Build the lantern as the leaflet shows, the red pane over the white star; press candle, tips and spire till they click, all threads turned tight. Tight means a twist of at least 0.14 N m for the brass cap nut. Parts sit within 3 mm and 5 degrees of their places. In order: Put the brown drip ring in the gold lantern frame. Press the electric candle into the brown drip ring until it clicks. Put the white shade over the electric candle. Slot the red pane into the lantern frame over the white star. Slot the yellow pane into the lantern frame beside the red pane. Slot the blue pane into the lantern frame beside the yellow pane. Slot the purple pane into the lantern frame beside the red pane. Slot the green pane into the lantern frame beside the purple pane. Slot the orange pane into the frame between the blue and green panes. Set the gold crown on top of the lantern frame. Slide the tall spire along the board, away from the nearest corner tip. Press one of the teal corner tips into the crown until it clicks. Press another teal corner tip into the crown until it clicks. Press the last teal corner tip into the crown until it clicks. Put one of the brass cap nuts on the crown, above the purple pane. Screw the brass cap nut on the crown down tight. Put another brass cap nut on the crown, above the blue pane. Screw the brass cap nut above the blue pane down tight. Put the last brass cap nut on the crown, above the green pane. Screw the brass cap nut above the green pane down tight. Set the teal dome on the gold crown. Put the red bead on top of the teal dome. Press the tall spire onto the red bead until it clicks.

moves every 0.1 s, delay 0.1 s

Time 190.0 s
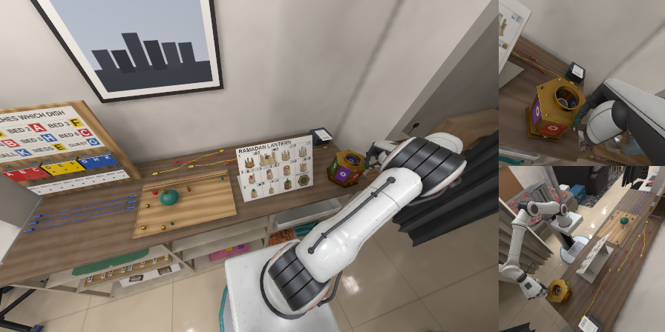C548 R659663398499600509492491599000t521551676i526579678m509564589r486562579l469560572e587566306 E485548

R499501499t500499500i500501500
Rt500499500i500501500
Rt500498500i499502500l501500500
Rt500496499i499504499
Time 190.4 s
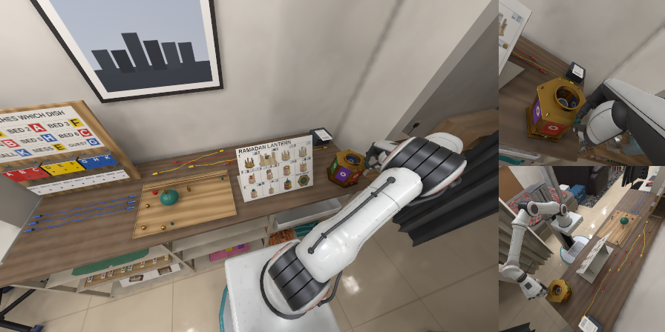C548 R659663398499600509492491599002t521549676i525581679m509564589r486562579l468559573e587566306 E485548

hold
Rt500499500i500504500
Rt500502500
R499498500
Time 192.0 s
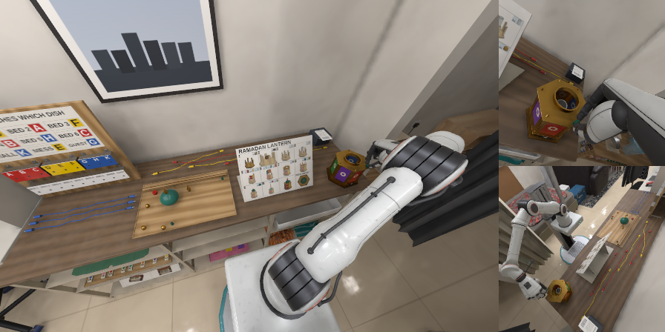C548 R659661397499600509492491599000t521550677i523580679m509561605r486558594l470555585e586565306 E485548

Rt501508498i501494497m500500496r500500496l500501497
Rt500509498i501493498m500499495l501500496
Rm500500495r500500496l501501496
R499501499t500507498m500500496r500501496
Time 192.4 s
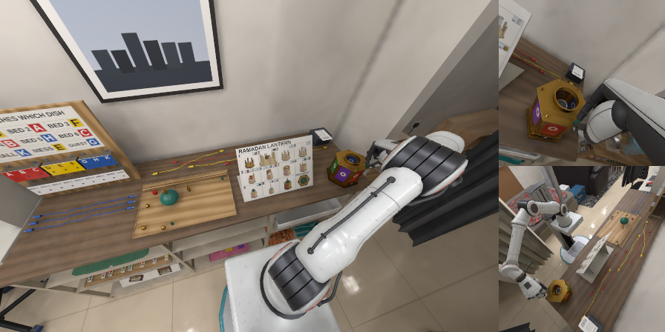C548 R659661397499600509492491599000t522551677i523579678m509561602r486558591l470556582e586565306 E485548

R499504499m500501497l500501498
R499507499
R499509499
R499510499
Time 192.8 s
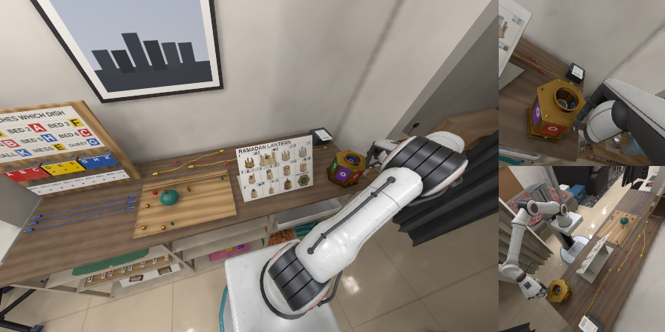C548 R659662398499600510492490599000t521552676i523579679m509562598r486558587l470557579e587565306 E485548

hold
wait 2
R499505499t500503499i500496499
R499501499t500501500i500499500
R499498500t500499500i500501500
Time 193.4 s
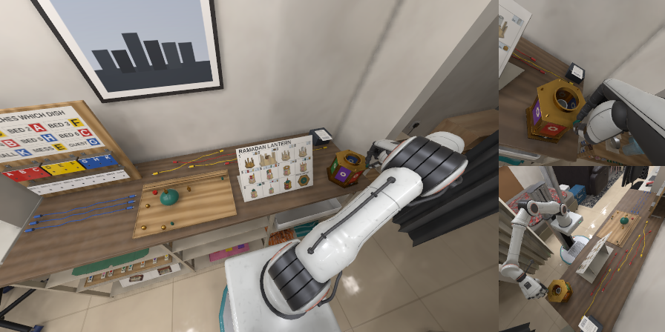C548 R659662398499600509492490599000t521551676i523580679m509562597r486558587l470557579e587565306 E485548

R499495500t500498500i500502500
R499491499t500498500i500502500
R499486499t500497500i499503500
R499485499t500492500i499510499m500500503r500500503l500500502
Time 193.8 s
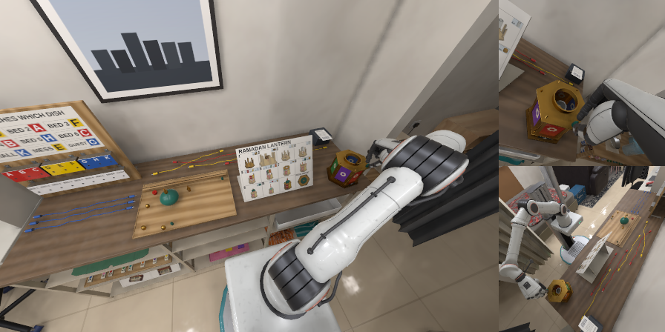C548 R659659397499600509492491599001t521549677i523581679m509562597r486558587l470557579e586564305 E485548

R499487500t500488500i499514499l500498504
R499492500t500491500m500500503
Rt500496500m499500503r499500503l500500502
Rm499500503l501500502
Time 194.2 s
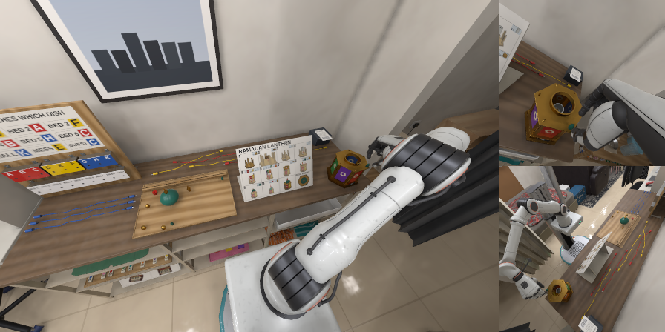C548 R659655397499600509492491599019t521538677i522595678m509562601r486558590l469555582e585563305 E485548

Rm500500503r500500502l501500502
Rm500500503r500499502
hold
R499499499
R498499498
hold
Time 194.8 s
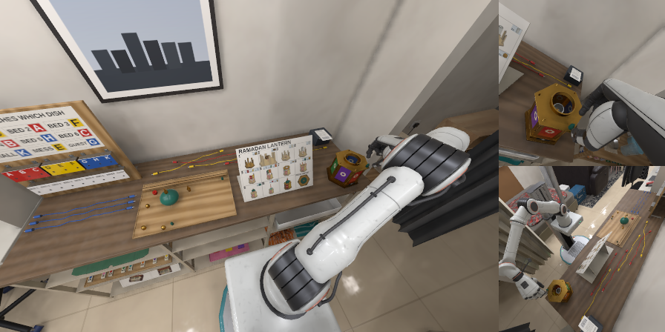C548 R659655397499600509492491599020t521537677i522596678m509562605r486557594l470555584e585563305 E485548

hold
hold
R490489501500502500500
R479477503499505500500
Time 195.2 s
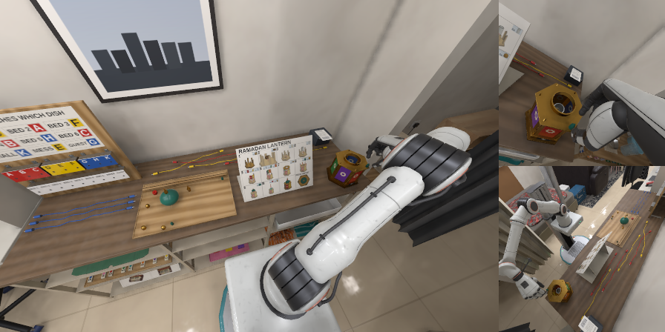C548 R658655397499600509493491599020t521537677i522596678m509562605r486557594l470555584e585563305 E485548

R468463506499508499500
R461455508499509499500
R457450508499510499500
R457450508498511500500
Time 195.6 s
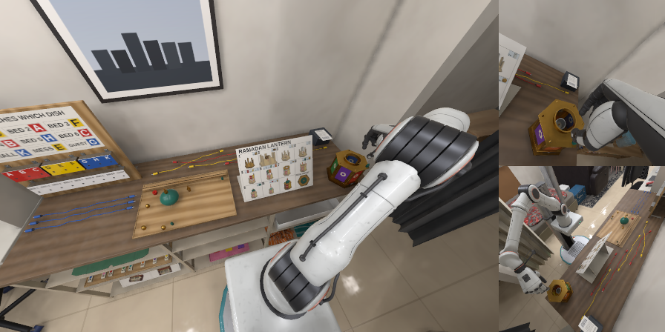C548 R644638400501600508505492600020t521537677i522596678m509562605r486557594l470555584e572550301 E485548

R457451509498510500500
R457451508498510499500
R455451507498511500500
R453453505498511500500
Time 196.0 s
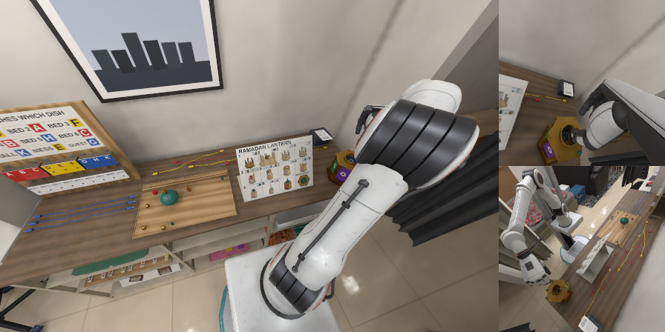C548 R626617404503600506522493597020t521538677i522596678m509562605r486557594l470555584e554539293 E485548

R451458503498510500500
R447460500498511500500
R444465495498512500500
R441470492498512499500
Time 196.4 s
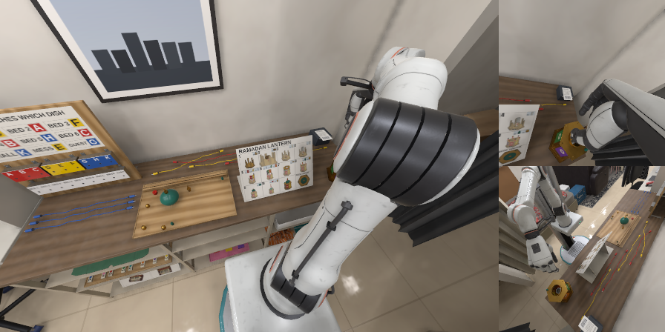C548 R604599405504600504539495592020t521538677i522596678m509562605r486557594l470555584e540534284 E485548

R440477488497511499500
R438482485497511500500
R439488482497511501500
R439493480497511500500
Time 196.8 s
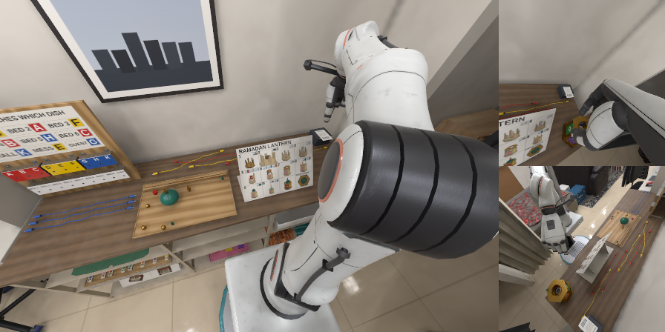C548 R578589399506600502555495583020t521538677i522596678m509562605r486557594l470555584e530532271 E485548

R439499478497511500500
R438503476496511501500
R440507476496510501500
R441510477496510501500
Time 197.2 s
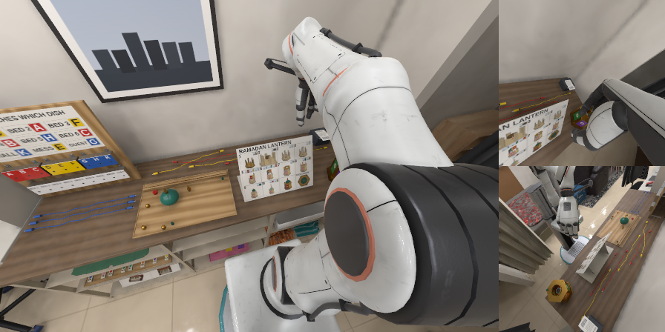C548 R552589390507600500569495573020t521538677i522596678m509562605r486557594l470555584e529532260 E485548

R440515476496511501500
R440518476496511501500
R443522478496511501500
R444526479496511501500
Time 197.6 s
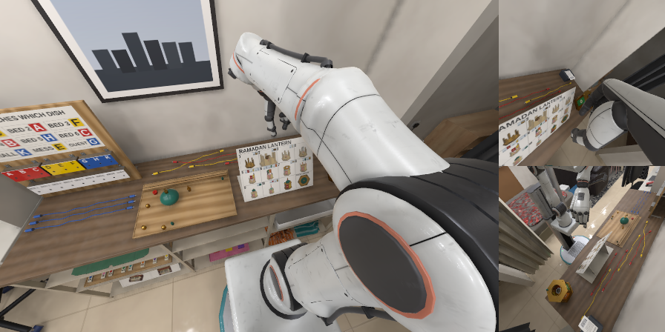C548 R526595380507600497580496560020t521538677i522596678m509562605r486557594l470555584e532532259 E485548

R446530479495511501500
R447532479495511501500
R448536479496511501500
R450538480497511501500
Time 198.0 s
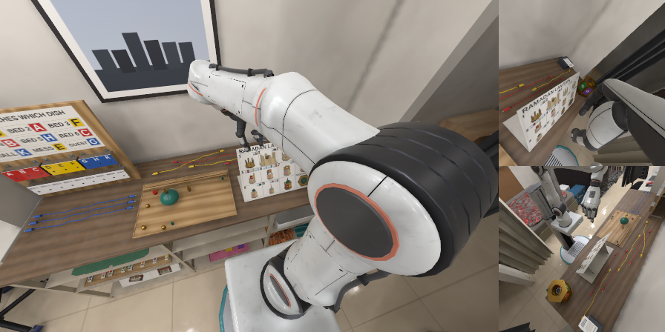C548 R502608371507600494589497546020t521538677i522596678m509562605r486557594l470555584e529532269 E485548

R451538480496511501500
R450539480496511501500
R452538481497511501500
R451539480497511501500
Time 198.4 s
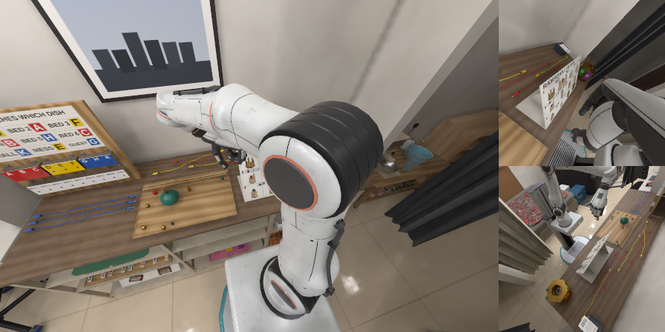C548 R480624363506599491595497530020t521538677i522596678m509562605r486557594l470555584e518534280 E485548

R451539480497511501500
R451539480497511501500
R451539480497511501500
R452538480497511501500
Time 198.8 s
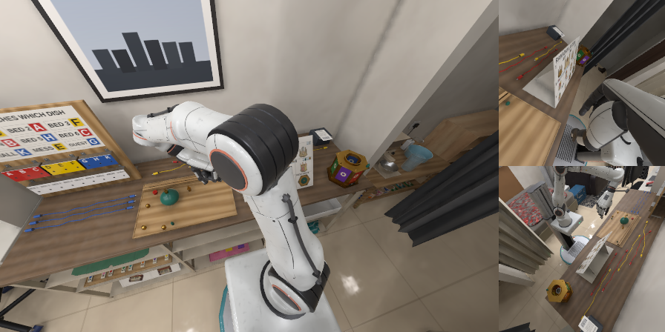C548 R459641354506599488599496514020t521538677i522596678m509562605r486557594l470555584e501540291 E485548

R452538480498511502500
R452538480498511502500
R452538480497511502500
R452539481498511502500
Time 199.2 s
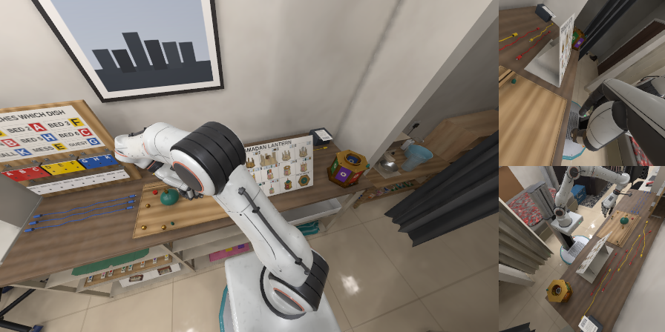C548 R437657346504599485600495497020t521538677i522596678m509562605r486557594l470555584e483552299 E485548

R452538481498510502500
R451538480498511502500
R453538481498511502500
R457538482498510502500
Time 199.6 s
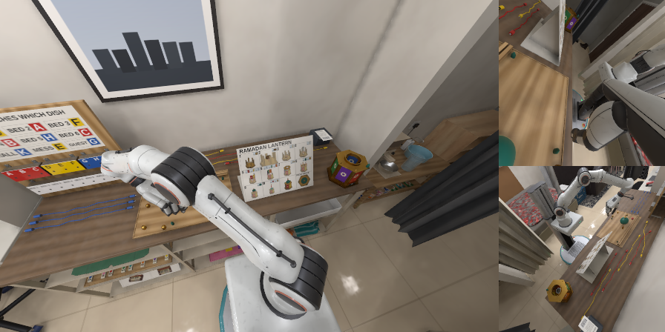C548 R416673338503599484598494481020t521538677i522596678m509562605r486557594l470555584e467570303 E485548

R472533488498506503500
R487526494498503503500
R496515498499501503500
hold
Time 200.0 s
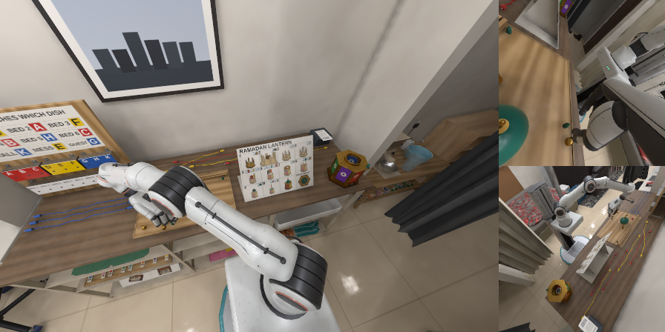C548 R405687333501598482596494473020t521538677i522596678m509562605r486557594l470555584e457586305 E485548

hold
hold
hold
hold
hold
